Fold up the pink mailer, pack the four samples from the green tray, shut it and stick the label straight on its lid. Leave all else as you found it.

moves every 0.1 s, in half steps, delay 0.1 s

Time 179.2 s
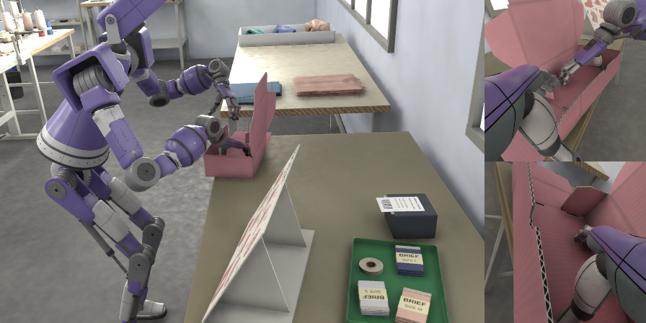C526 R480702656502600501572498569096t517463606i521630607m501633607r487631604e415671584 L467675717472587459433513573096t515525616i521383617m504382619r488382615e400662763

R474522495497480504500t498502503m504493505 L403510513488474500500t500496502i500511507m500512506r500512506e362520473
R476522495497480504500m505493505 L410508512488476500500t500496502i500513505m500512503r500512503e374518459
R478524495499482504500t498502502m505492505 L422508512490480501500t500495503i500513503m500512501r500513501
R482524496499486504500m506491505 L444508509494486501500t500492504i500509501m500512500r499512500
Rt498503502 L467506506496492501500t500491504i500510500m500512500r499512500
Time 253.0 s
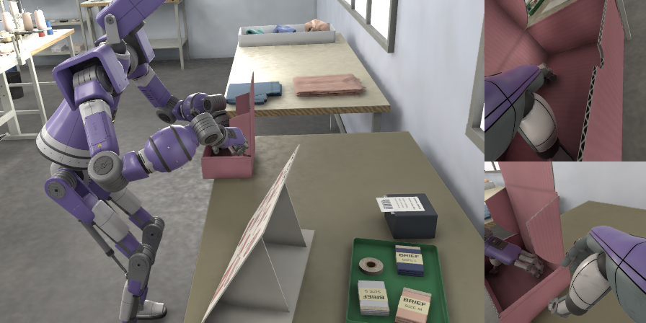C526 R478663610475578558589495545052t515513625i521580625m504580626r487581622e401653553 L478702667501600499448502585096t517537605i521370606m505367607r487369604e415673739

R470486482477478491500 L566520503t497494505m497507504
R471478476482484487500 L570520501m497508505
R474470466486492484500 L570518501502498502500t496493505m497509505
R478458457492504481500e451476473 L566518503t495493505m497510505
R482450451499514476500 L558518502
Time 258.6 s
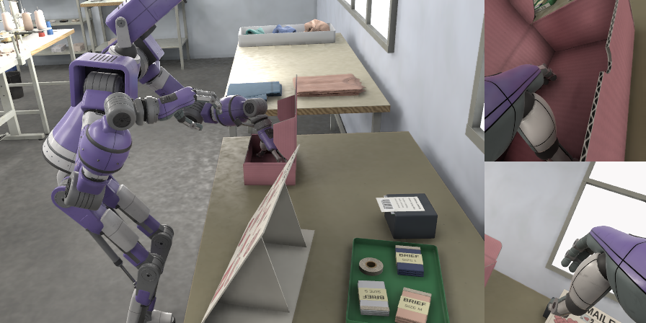C526 R472613545564568536570429509052t515513625i521580625m504580626r487581622e387659538 L516702651502600499445501584096t515537605i521370607m503366607r487369604e444667713

B504495501
Lm501509505 B503496501
Lm500510505 B503497500
Li499500499 B502498500
B501498500
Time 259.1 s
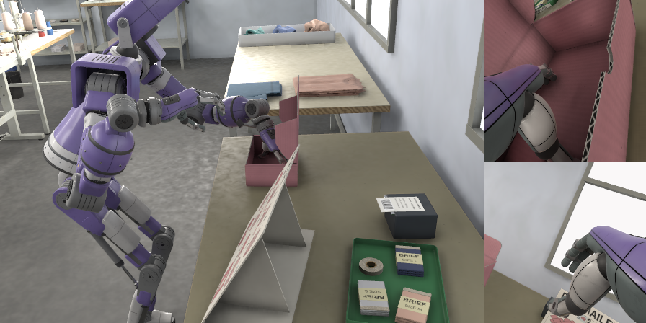C526 R474613543564568536570429509052t515513625i521580625m504580626r487581622e389659536 L518702649502600499445502584096t515537605i522370607m504367607r487369604e446667711

Lm500511506
hold
Lt499493505m500511506 B501499500
Li500500501m500512507 B503497500
Lt499493506 B504496501
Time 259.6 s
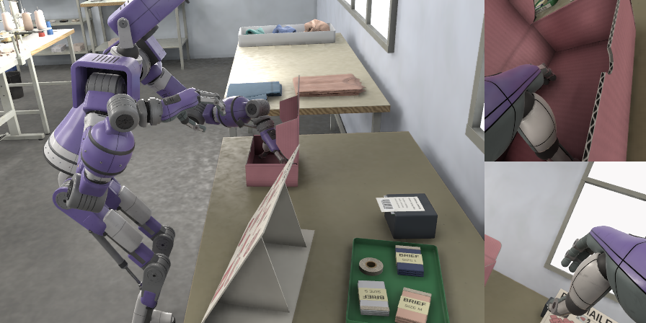C526 R474613543564568536570429509052t515513625i521580625m504580626r487581622e389659535 L518702648502600499445502584096t515537605i521370606m504368607r487369604e446667710

B504495501
Lm500511506 B505494500
Lm500511506 B506493500
Lm500511506 B506492501
B506492501
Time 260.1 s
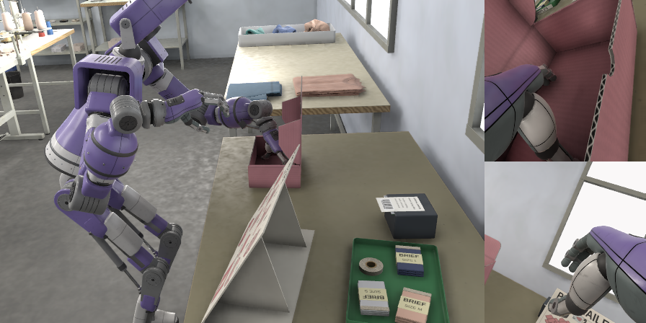C526 R477613539564568536570429509052t515513625i521580625m504580626r487581622e392659532 L521702645502600499445502584096t515537605i521370607m504370608r487369604e448667707

B506492501
B506492500
B506493500
B505494500
B504494501
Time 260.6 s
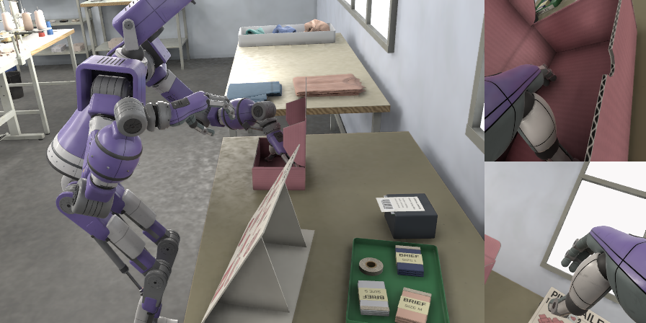C526 R480613535564568536570429509052t515513625i521580625m504580626r487581622e395659528 L524702641502600499445502583096t515537605i521370607m504370608r487369604e451667703

B504495501
Lt499493506 B503497500
hold
Lm500510507
B501500500
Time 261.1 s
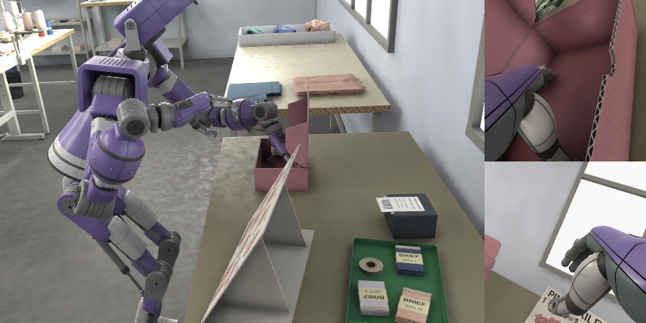C526 R482613533564568536570429510052t515513625i521580625m504580626r487581622e397659526 L526702639502600499445502583096t515537605i521370607m504370608r487369604e453667701

B502499500
Lm500510506 B504499500
B505499500
B506500500
B507500500
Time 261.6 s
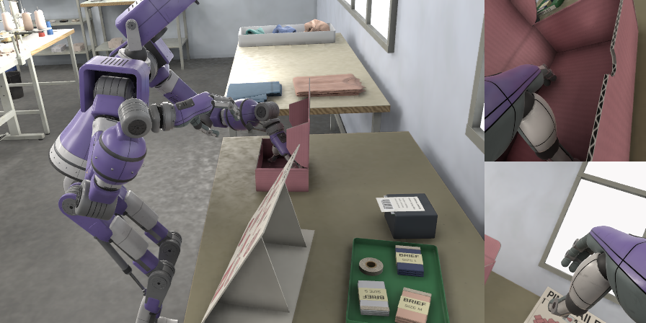C526 R483613533564568536570429510052t515513625i521580625m504580626r487581622e398659526 L527701639502600498445503583096t516537605i521370607m506370609r487369604e454667701

L500522502m497510505 B508499500
B509499500
B509499500
Lt497493506m496509505 B510499500
B510499500
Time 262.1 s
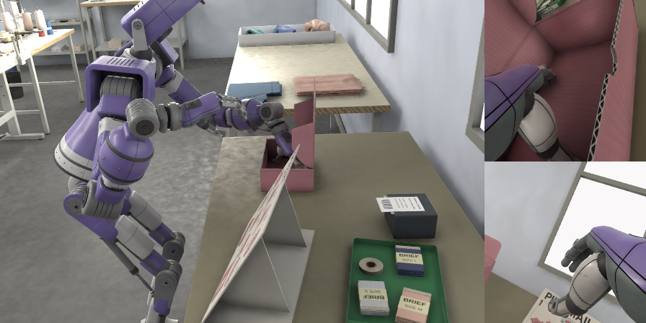C526 R488613532564568536570429509052t515513625i521580625m504580626r487581622e403659525 L531701638502600499445502584096t516537605i521370607m506370608r487369604e459667700

B510499500
Lm496509505 B511499500
Lt497493505 B511499500
B511499500
B510499500
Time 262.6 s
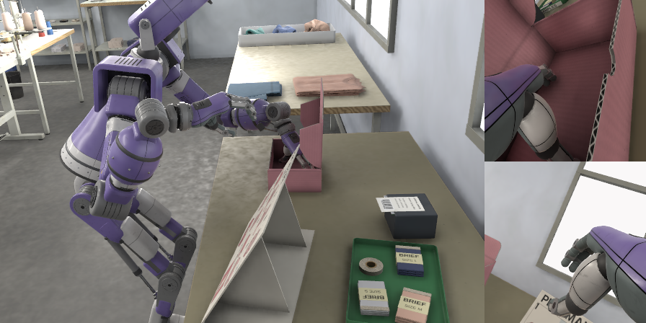C526 R494613532564568536570429509052t515513625i521580625m504580626r487581622e408659524 L537701637502600499445502584096t516537606i521370607m504370608r487369604e464667699

Lt497492505 B509499500
Lm497509504 B509499500
B508499500
B507499500
Lt498493506 B506500500
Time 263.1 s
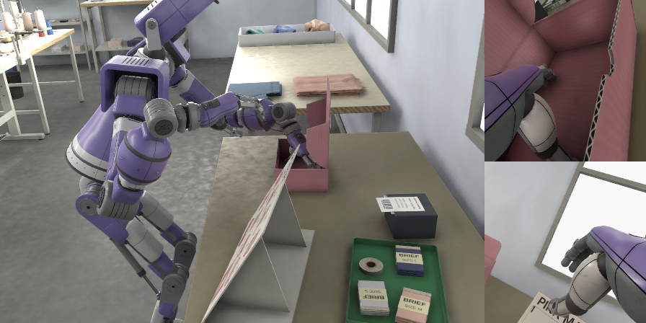C526 R498613531564568536570429509052t515513625i521580625m504580626r487581622e413659524 L542702636502600499445502584096t514537605i521370607m504370607r487369604e469667698

B506500500
B504500500
Lt498493506m498509506 B503500500
hold
hold
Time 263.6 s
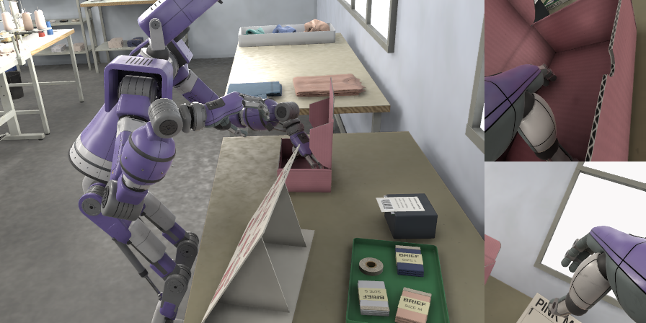C526 R501613531564568536570429509052t515513625i521580625m504580626r487581622e416659523 L544702636502600499445502584096t515537605i521370607m504370608r487369604e472667698

B501499500
B502499500
Lt499493505 B504500500
B505500500
B506499500
B507499500
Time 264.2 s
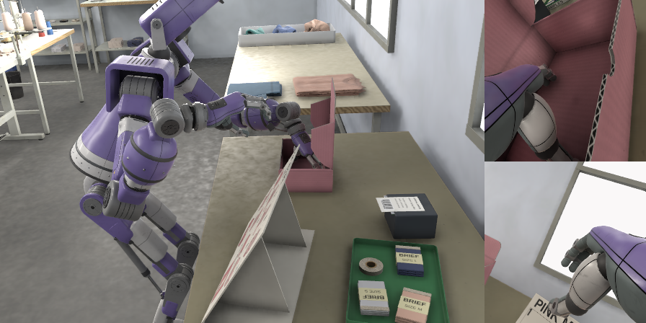C526 R502613531564568536570429509052t515513625i521580625m504580626r487581622e417659523 L545701636502600499445502584096t515537605i521370607m504370608r487369604e473667698

B508499500
B509499500
B509499500
B510499500
B510499500
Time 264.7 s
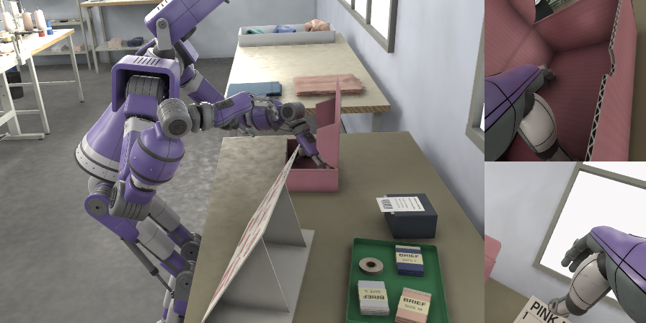C526 R506613530564568536570429509052t515513625i521580625m504580626r487581622e422659522 L550701635502600499445502584096t515537605i521370607m504370608r487369604e478667697

B511499500
B511499500
B511499500
B510499500
B510499500
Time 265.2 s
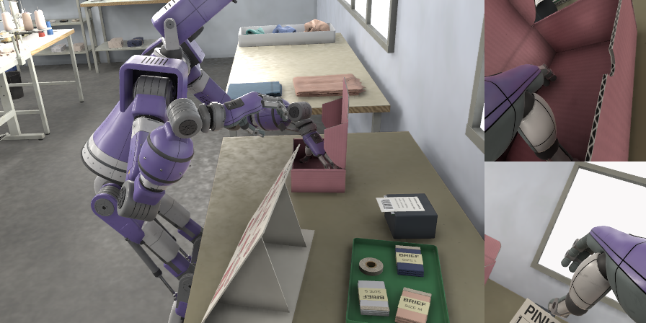C526 R512613529564568536570429509052t515513625i521580625m504580626r487581622e427659522 L555701634502600499445502584096t515537605i521370607m504370608r487369604e483667696

B510499500
B509500500
B508500500
B507499500
B506499500
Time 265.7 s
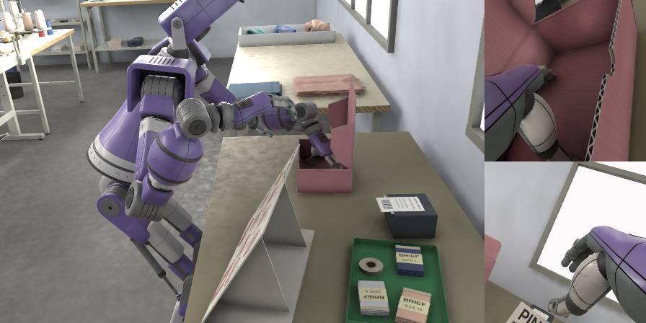C526 R517613529564568536570429509052t515513625i521580625m504580626r487581622e432659521 L560701634502600499445502584096t515537605i521370607m504370608r487369604e488667696

B505499500
B504500500
Lt499492506
B501500500
hold
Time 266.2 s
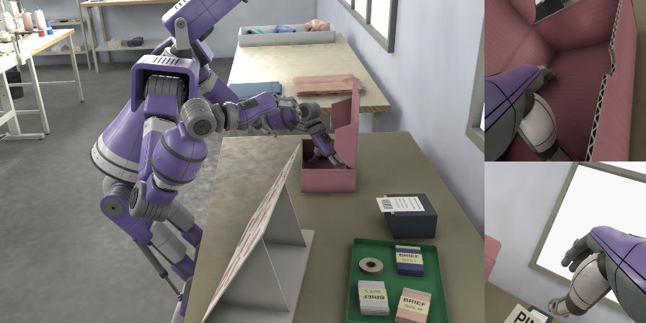C526 R520613528564568536570429509052t515513625i521580625m504580626r487581622e435659521 L563701633502600499445502584096t515537605i521370607m504370608r487369604e491667695

B502500500
B503500500
B504499500
B505499500
B506499500
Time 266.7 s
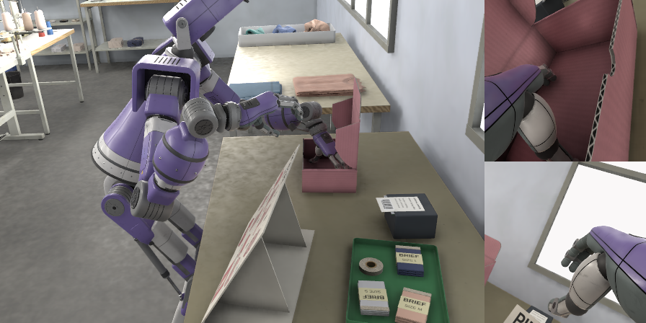C526 R521613528564568536570429510052t515513625i521580625m504580626r487581622e436659520 L564701633502600499445502584096t515537605i521370607m504370608r487369604e492667695

B508500500
Lm497508506 B509500500
B509499500
B509499500
Lm497509505 B510499500
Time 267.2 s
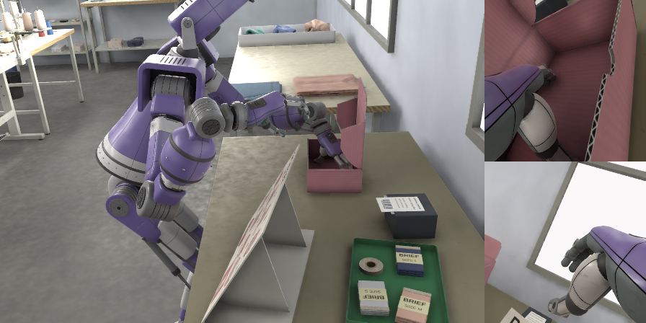C526 R525613528564568536570429510052t515513625i521580625m504580626r487581622e440659520 L568701633502600499445502584096t515537605i521370607m504369608r487369604e496667695

B511499500
B511499500
B511499500
B510499500
B510499500
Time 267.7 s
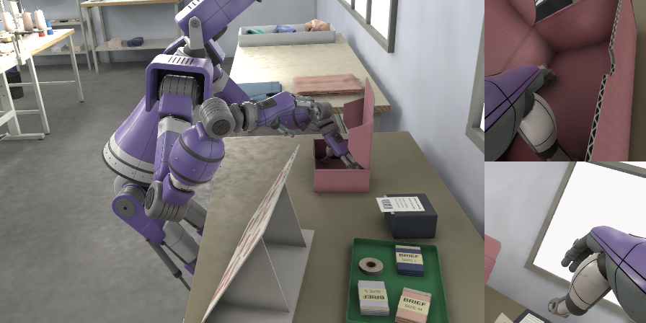C526 R530613527564568536570429509052t515513625i521580625m504580626r487581622e445659519 L573701632502600499445502584096t515537605i521370607m504370608r487369604e501667694

Lt499493506 B510499500
B509499500
Lm497508504 B507499500
Lm497508504 B506499499
B506499499
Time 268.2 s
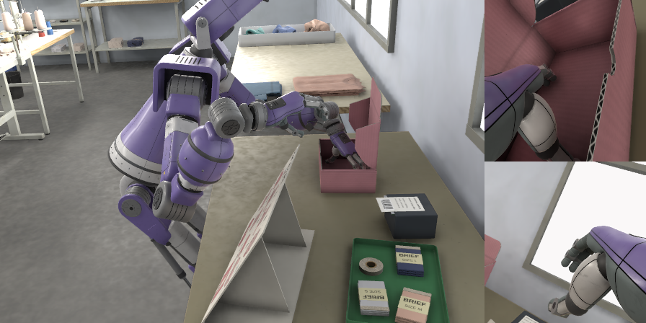C526 R535613526564568536570429509052t515513625i521580625m504580626r487581622e450659518 L578701631502600499445502584096t516537605i521370607m504370608r487369604e506667693

B505500500
B503500500
hold
Lt497492506
Lt496492506m498508505
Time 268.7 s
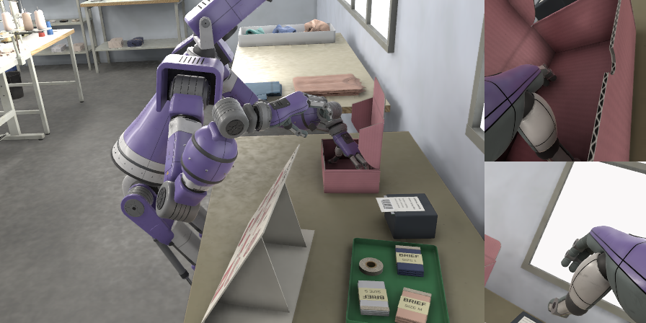C526 R537613526564568536570429509052t515513625i521580625m504580626r487581622e452659518 L580701631502600499445502584096t516537605i521370607m503370608r487369604e508667693

hold
hold
L502496500500500500500
L502486500
L504474501m500505503
L502462500t499497502m502496498
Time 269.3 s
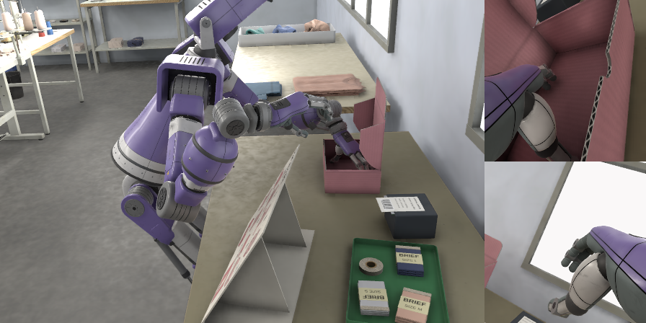C526 R537613525564568536570429509052t515513625i521580625m504580626r487581622e452659518 L581700631502600499445502584096t513531610i521370607m502377612r487369604e508667693

L500450500t502504497m502493496
L498444500t502506496
L500444500t502506496m501496498
L500448500
L493454505
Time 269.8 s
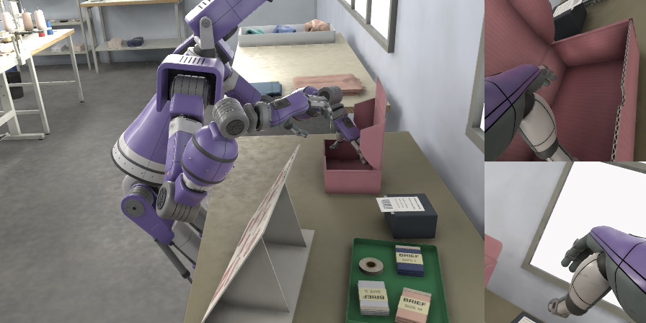C526 R537613525564568536570429509052t515513625i521580625m504580626r487581622e452659518 L581686631502600499445502584096t514535607i521370607m504370609r487369604e512664694

L485462510500498502500
L473466521500494502500
L462466529499492504500
L456468539499486504500
L458468545497480506500
